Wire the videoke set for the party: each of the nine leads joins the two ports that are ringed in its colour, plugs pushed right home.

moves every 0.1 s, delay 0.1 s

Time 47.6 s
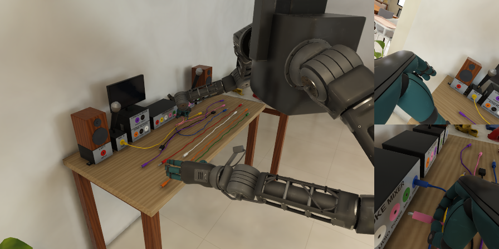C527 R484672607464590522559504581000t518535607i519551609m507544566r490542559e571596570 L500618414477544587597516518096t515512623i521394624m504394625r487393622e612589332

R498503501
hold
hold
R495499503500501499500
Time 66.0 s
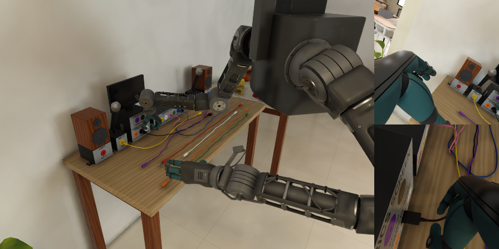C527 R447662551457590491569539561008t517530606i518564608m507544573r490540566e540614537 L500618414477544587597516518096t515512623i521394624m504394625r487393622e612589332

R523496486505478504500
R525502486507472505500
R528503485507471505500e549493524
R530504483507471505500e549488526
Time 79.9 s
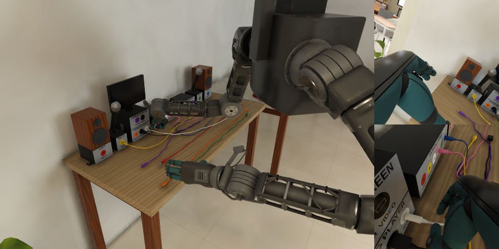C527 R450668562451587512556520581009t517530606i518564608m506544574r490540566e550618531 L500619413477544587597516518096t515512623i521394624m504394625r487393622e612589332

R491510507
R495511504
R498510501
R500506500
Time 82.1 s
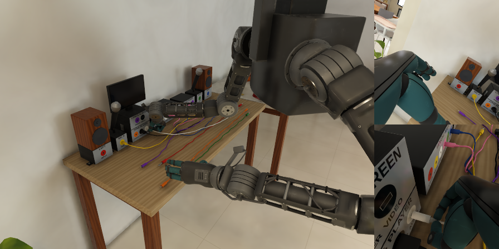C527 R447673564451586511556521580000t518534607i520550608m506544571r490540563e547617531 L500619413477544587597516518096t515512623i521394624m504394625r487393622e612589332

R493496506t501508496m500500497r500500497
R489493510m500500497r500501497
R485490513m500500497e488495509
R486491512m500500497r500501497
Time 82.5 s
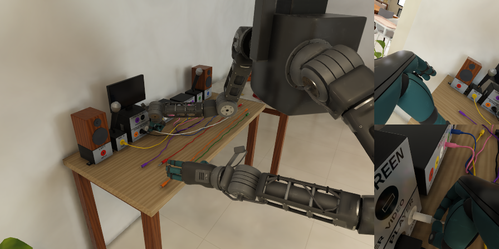C527 R446673565452587510556522580000t516535606i519551608m506544567r490541559e545617532 L501619413477544587597515518096t515512623i521394624m504394625r487393622e612589332

R489492510m500500497
R494497505
R498501500i502491494m500501498r500501499
R499501500
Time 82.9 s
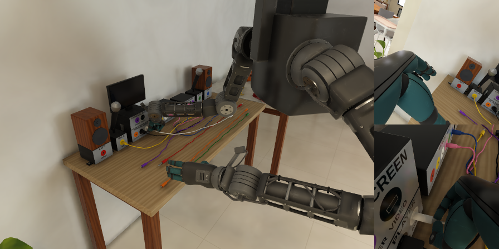C527 R446673565451586511556521580000t516535606i519551608m507544564r490542557e546617532 L501619413477544587597516518096t515512623i521394624m504394625r487393622e613589332

R499501500
hold
hold
R496497502
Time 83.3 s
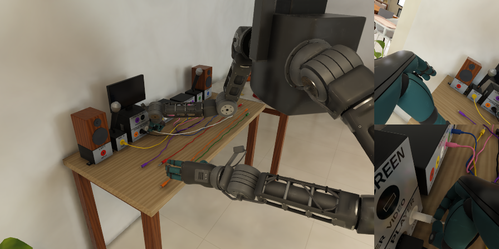C527 R446673565451586511556521580000t516535606i519550608m507545563r490543556e546617532 L500619413477544587597516518096t515512623i521394624m504394625r487393622e612589332

R493495505
R489492509
R486489512
R486489512
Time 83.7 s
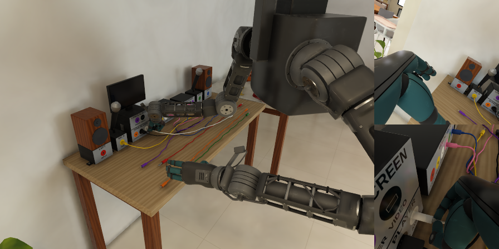C527 R446673565452587510556521580000t516535606i519551608m507545563r490543556e544617533 L501619413477544587597515518096t515512623i521394624m504394625r487393622e613589332

R487490511
R492495506
R497499500
R498500499
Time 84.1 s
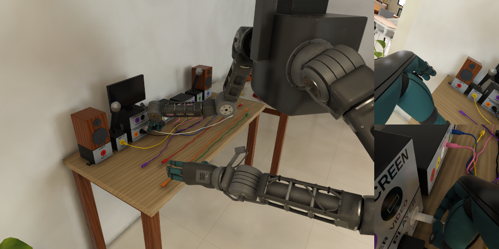C527 R446673565451587511556521580000t516535606i519551608m507545563r490543556e546617532 L501619413477544587597516518096t515512623i521394624m504394625r487393622e613589332

hold
R498500500
hold
hold
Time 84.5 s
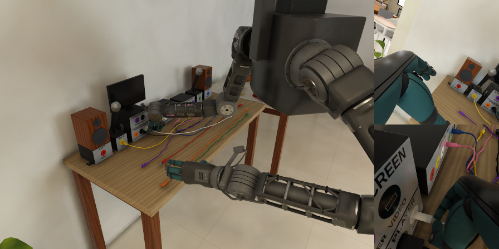C527 R446673565451586511556521580000t516535606i519551608m507545563r490543556e546617532 L500619413477544587597516518096t515512623i521394624m504394625r487393622e612589332

Li499500500m500507500r500502500
Li497500500m500533494r500520501
Li495500500m501556473r501552487
Li495500500m502552457r502563457
Lm502529460r502543447
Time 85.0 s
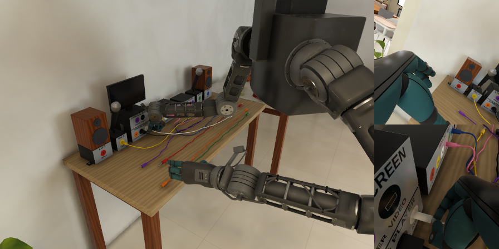C527 R446673565451586511556521580000t516535606i519551608m507545563r490543556e546617532 L500619413477544587597516518080t515512623i517395624m505439610r488431617e612589332

Lm501509477r502515460
Lm501502491r501502486
Lm500500494r500500494
Lm500500496r500500497
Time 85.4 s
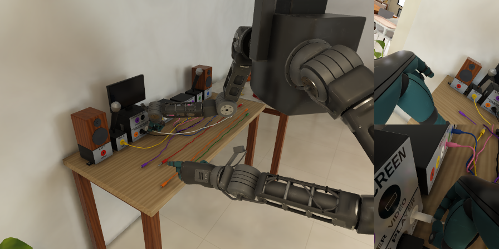C527 R446673565451586511556521580000t516535606i519551608m507545563r490543556e546617532 L500619413477544587597516518072t515512623i515395624m506457578r490460569e612589332

Rr500501500 L498501499t500495502i500510502
R499499500t502505498i501496497m500500502r500500502 L492506493497499498500t500488501i500517498
Rt501499500i499506499m500499504r500498506 L484512485493497496500t500489501i500516497
R500499500t501495502i498512500m500497508r500499507 L474521476490495494500t500489499i500513489
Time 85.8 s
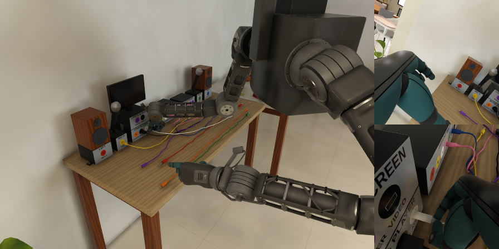C527 R446673564451586511556522580000t517535606i519551608m507545564r490543557e546617532 L498620411477547585597514519057t515504625i515409624m506457574r490460566e612592335

R501498499t501494502i498513500m500499509r500499506 L466528468487494493500t500490494i501512484
R504489496t501496500r500499505 L462531463484494492500t500488487i501511487
R508478493i499503500 L461531462483493491500t500488484i501510493
R516466489m500500502e518502503 L461532462484493491500t501489488i501510499
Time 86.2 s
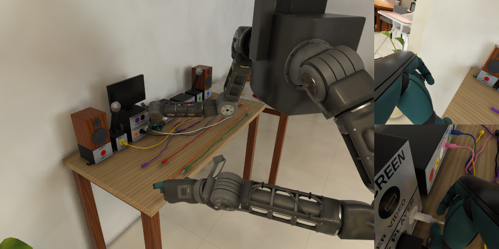C527 R447669563450586511555522580009t518530607i518564608m507543573r490541565e548618531 L484633397477565572597508524034t516490616i516424608m506457574r490460566e603601340

R521460485500499500500i500499500 L462532463484493491500t501488493i501511500
R518467481499495499500 L463531464484493492500t501490497i500505500
R511480478497490498500 L465529467485494493500t501489499i500504500
R504494473494482498500 L472523475488495494500i500502500
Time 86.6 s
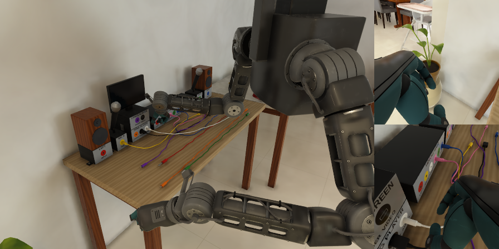C527 R455655557451587508552522583008t518530606i518564608m507543574r490540566e557618532 L468647380480582553594502533016t517476606i517434608m506457574r490460566e588607344

R499504469492476498500 L481515483492496496500t500500501i500501499
R499508467491472497500e514496512 L492508491496498498500t500503499i501505498m500500499r500500498
R499507465491471498500e512495514 Lt500499500i500501500m500499500r500500499
R500505464491471500500e513496513 L500500500499500500500t500499499i500501500
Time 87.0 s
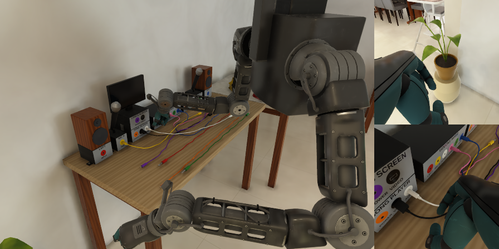C527 R455656542456588481521531593008t518530606i518564608m507543574r490540566e563617537 L461653373483588544593500537012t517474606i518437607m506457574r490460565e582608345

R502504462491471501500e514496512 Lt500495499i500503499m500500498r500500499
R504502461492471502500e513495513 Lt500500499i500501500m500500501r500500501
R505499460492471503500e512494513 Lt501497499i501503499m500500499r500500499
R508497460492472504500e512493513 Lt500499501i499498501m500500502r500500501
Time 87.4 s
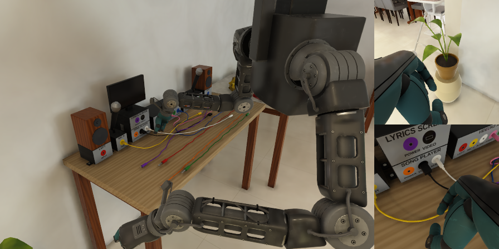C527 R457658525469583454480541589008t518530606i518564608m507543574r490540566e568615542 L461653373483588543593500537008t517471605i518438607m506457573r490460565e582608345

R510495459492472506500e512492514 Lt500499501m500500501
R512493459492472507500e512491515 Li499498501
R514490458492472508500e511491516 L500500501
R515487459492473510500e511490516
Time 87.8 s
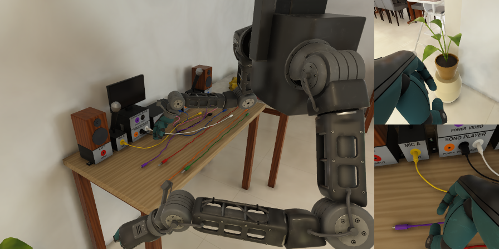C527 R463655506486575436443547567008t518530606i518564608m507543575r490540566e573612548 L461653373483588543593500537008t517469606i518437608m506457574r490460566e582608345

R517485460492474512500e510490517
R519481460492475513500e510488517
R521479460491476514500
R522475462490477516500
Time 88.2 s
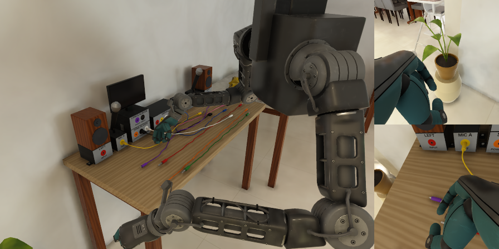C527 R471647489500566425415540535008t518530606i518564608m507543575r490540566e576607555 L461653374483588543593500537008t517469606i518437608m506457574r490460566e582608345

R523472463490478518500
R524469466490480520500
R524467468489482521500
R524463471489486521500
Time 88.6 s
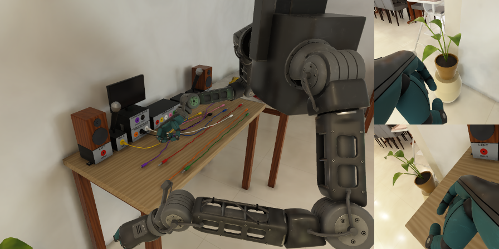C527 R482635473509556418401517501008t518530606i518564608m507543575r490540566e578600564 L461653373483588543593500537008t517469606i518437608m506457574r490460566e582608345

R524462474489490521500
R519469480491493517500
R513479487493495512500
R506489493496497507500
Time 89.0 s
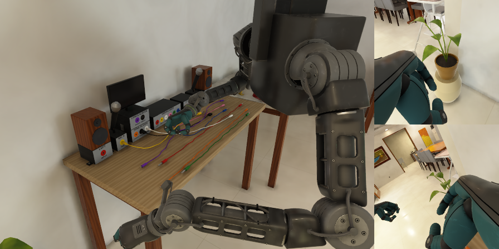C527 R491620463507546412402489486008t518530606i518564608m507543575r490540566e577593571 L462653373483588543593500537008t517469606i518437608m506457574r490460566e582608345

R502496498
hold
hold
hold
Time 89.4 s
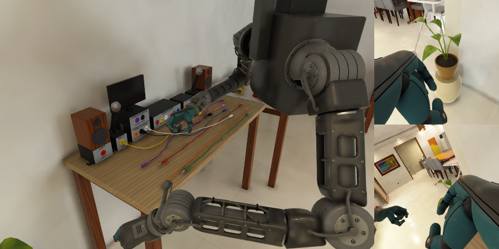C527 R492618462507544411402484485008t518530606i518564608m507543575r490540566e576592573 L461653373483588543593500537008t517469606i518437608m506457574r490460566e582608345

hold
R499500500 B499498498
B496495492
B491491484
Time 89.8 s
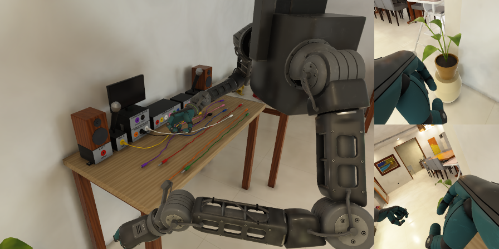C527 R492618463506544411402484485008t518530606i518564608m507543575r490540566e577592574 L461653374483588543593500536008t517469606i518437608m506457574r490460566e582608346

B486486476
L501501501 B481480467
B477474459
B474468452
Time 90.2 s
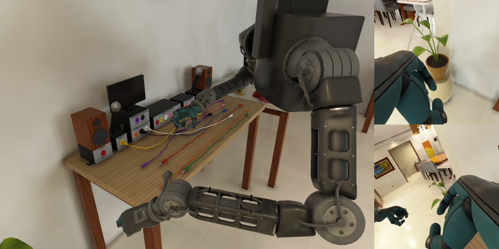C527 R498618477499544410401484493008t518530606i518564608m507543575r490540566e595592582 L460653392486588545596500529008t517469606i518437608m506457574r490460566e578608356

B471462446
B468457439
B467451434
B467445430
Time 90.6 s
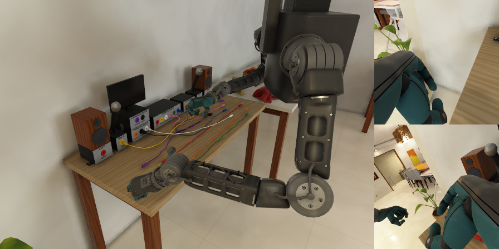C527 R515618510484544412402484510008t518530606i518564608m507543575r490540566e628592598 L463653432494588546599500512008t517469606i518437608m506457574r490460566e572608378

B468441427
B470437424
B474433423
B477431422
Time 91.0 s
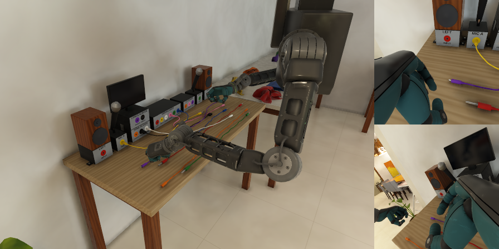C527 R540618551465544417406484531008t518530606i518564608m507543575r490540566e671592614 L473653487505588546599500490008t517469606i518437608m506457574r490460566e567608411

B481431423
B486431424
B490433426
B493437429
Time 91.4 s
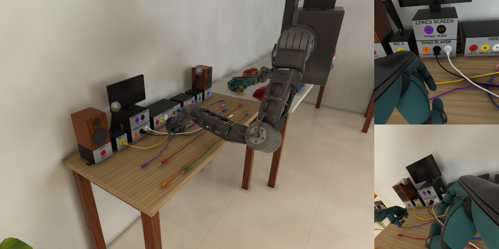C527 R571618593447544428416484552008t518530606i518564608m507543575r490540566e711592624 L490653545515588544595500468008t517469606i518437608m506457574r490460566e564608450

B498441434
B501446439
R498500500 B503452445
B505459451
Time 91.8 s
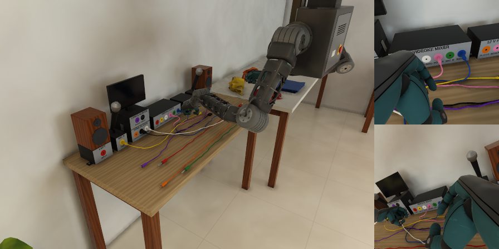C527 R599618624434544439428484567008t518530606i518564608m507543575r490540566e740592628 L510653593523588541587500450008t517469606i518437608m506457574r490460566e564608484

B505466458
B504472466
B504479474
B504486483
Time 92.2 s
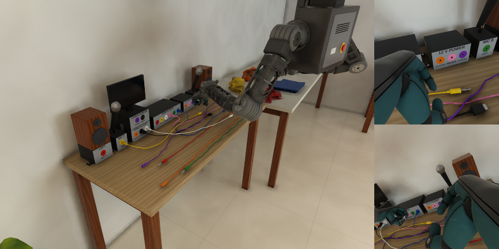C527 R616618641427544447436484575008t518530606i518564608m507543575r490540566e755592628 L525653620528588538580500440008t517469606i518437608m506457574r490460566e564608504

B502493491
hold
hold
hold
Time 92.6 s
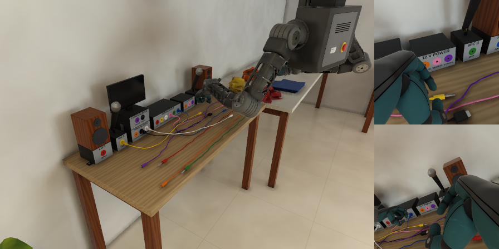C527 R620618644426544449438484577008t518530606i518564608m507543575r490540566e757592627 L528653625529588537579500438008t517469606i518437608m506457574r490460566e565608507

hold
hold
hold
hold
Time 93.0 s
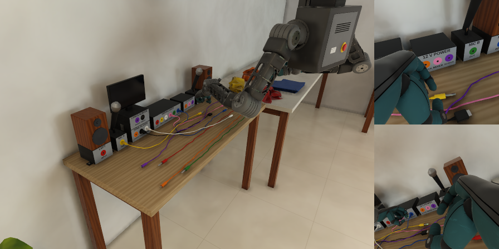C527 R620618644426544449438484577008t518530606i518564608m507543575r490540566e757592627 L528653625529588537579500438008t517469606i518437608m506457574r490460566e565608507

L499510498
L498521497500499500500
L499530497
L499533498
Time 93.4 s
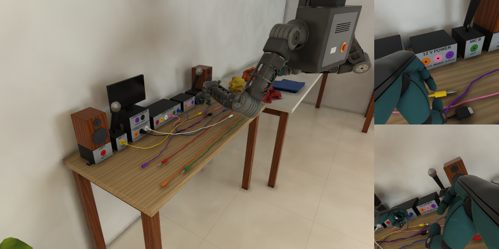C527 R620618644426544449438484577008t518530606i518564608m507543575r490540566e757592627 L527659625529588537579500439008t517469606i518437608m506457574r490460566e566609507

L499530498
L500523499
L500512500
L499504500
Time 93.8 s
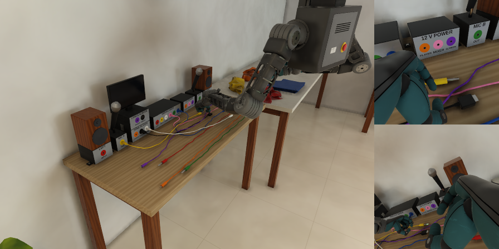C527 R620618644426544449438484577008t518530606i518564608m507543575r490540566e757592627 L527670624529588537579500439008t517469606i518437608m506457574r490460566e568610509

hold
hold
L500507498t500502500i500498500
L500515496
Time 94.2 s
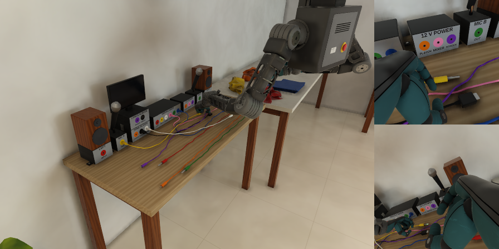C527 R620618644426544449438484577008t518530606i518564608m507543575r490540566e757592627 L527672624528588537579500439008t517470606i518437608m506457574r490460566e568610509

L501519495500501499500t500502500i500498500
L501519496
L500516497500501500500
L500513498
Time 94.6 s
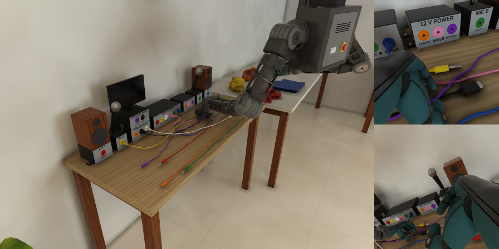C527 R620618644426544449438484577008t518530606i518564608m507543575r490540566e757592627 L527679622529588537578500438011t517471606i518435608m506457574r490460566e568610510

L500511499
L500509500
L501508500
Li499498501
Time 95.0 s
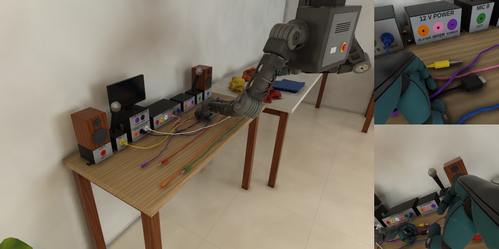C527 R619618644426544449438484577008t518530606i518564608m507543575r490540566e757592628 L527682622529588537578500438010t519471605i518436606m506457574r490460566e567610511

hold
Lt498501502i499497502
L502506499i499498502
L502499499t499497500i500501500m500500499r500500499
L502492500t499494499i500504499m500500497r500500497
L504487506t500492497i501507497
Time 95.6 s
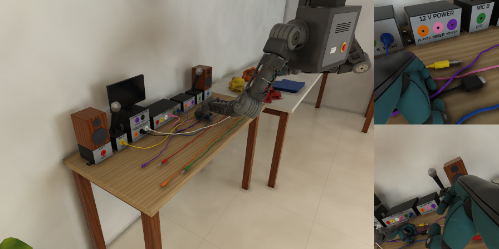C527 R620618644426544449438484577008t518530606i518564608m507543575r490540566e757592628 L527681622529588537578500438009t518470606i518436607m506457574r490460565e568610510

L507486511i501506498m500500497r500500497
L510492514t499504502i499497502m500500502r500500503
L510498512
L505500507t500506503m500500502r500500503
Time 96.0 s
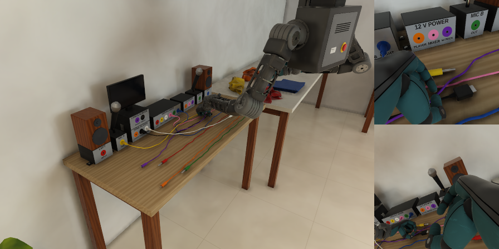C527 R620618644426544449438484577008t518530606i518564608m507543575r490540566e757592627 L530677627529588537578500438003t518466605i518440606m506457572r490460564e570612513

Lt500502501m500500501
Lm500500501
L500500500
L501501501t500495500i501505500
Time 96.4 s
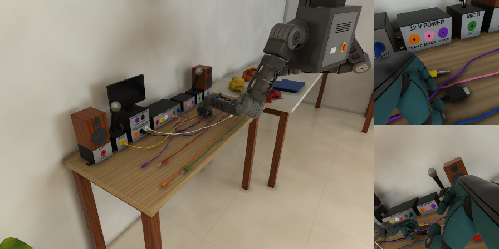C527 R620618644426544449438484577008t518530606i518564608m507543575r490540566e757592627 L531677628529588537578500438008t517470607i518437608m506457574r490460566e570612514

L504506505
L507512508
L507513507500501500500t500498500i500505500
L504512503i500505500
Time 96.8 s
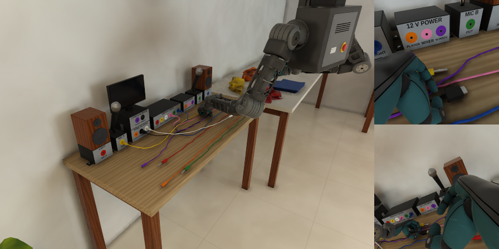C527 R620618644426544449438484577008t518530606i518564608m507543575r490540566e757592627 L533680630530588537578500438001t517465607i519441608m506457574r490460566e571613517

Lt500499499
L502505499t500498500i500504501
Lt500497500i500504501
Lt500501500i500500501
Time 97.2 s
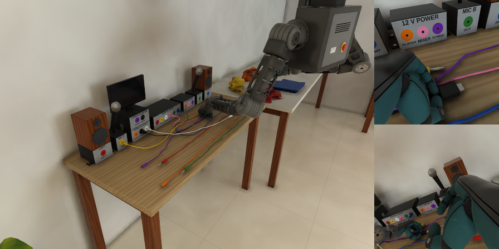C527 R619618644426544449438484577008t518530606i518564608m507543575r490540566e757592628 L532681631529588537578501437000t517464607i519446608m506457574r490460566e571614517

Lt501497498i501503498m500500499r500500499
Lt501495497i501504497m500500497r500500497
hold
Lt500495498i500505498m500500497r500500497
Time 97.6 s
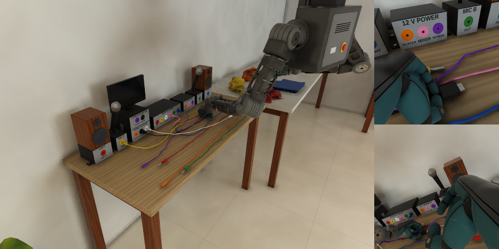C527 R619618644426544449438484577008t518530606i518564608m507543575r490540566e757592628 L532681631529588537578501437000t518463606i519447607m507457572r490460564e571614517

L503504498m500500497r500500497
L503501498i501505498m500500497
L503497498m500500497r500500497
L503491498
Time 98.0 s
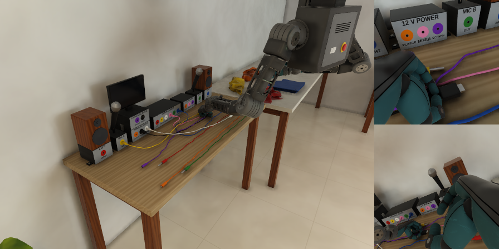C527 R620618644426544449438484577008t518530606i518564608m507543575r490540566e757592628 L533681631529588537578500437000t517463606i519447608m507457569r490460561e571614517

L501485500i501504498m500500497r500499497
L499483500t500497499i500503499
L499484500m500499499r500498500
L500490500r500499501
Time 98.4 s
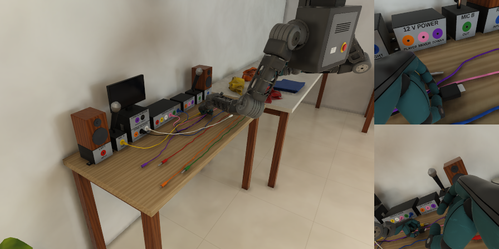C527 R620618644426544449438484577008t518530606i518564608m507543575r490540566e757592628 L533675631530588536578500437000t517463607i519447608m507456566r490459558e571613515

Lm500500502r500500502
hold
hold
hold
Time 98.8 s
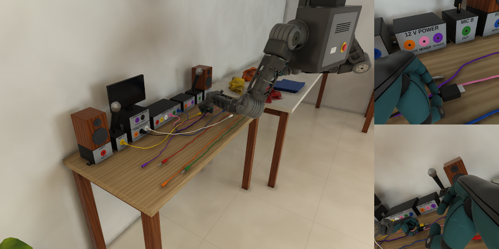C527 R620618644426544449438484577008t518530606i518564608m507543575r490540566e757592628 L533673631530588536578500437000t517463607i519447608m507456567r490459560e571613515

L499489499t501496498i501504498
L498478498500499500500
L492477491500495500500m500499499r500499499
L485483483499490500500
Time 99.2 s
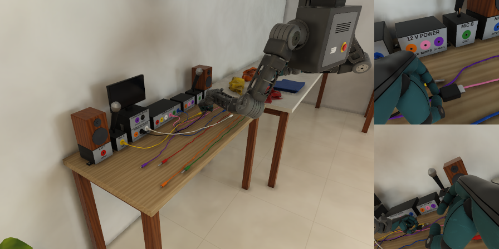C527 R620618644426544449438484577008t518530606i518564608m507543575r490540566e757592628 L532667630529588537579500438000t517463607i519447608m507456567r490459560e571612512

L476487472499483501500
L468487464499478501500
L464487459499476501500
L461486457499474501500t500495498e519503489
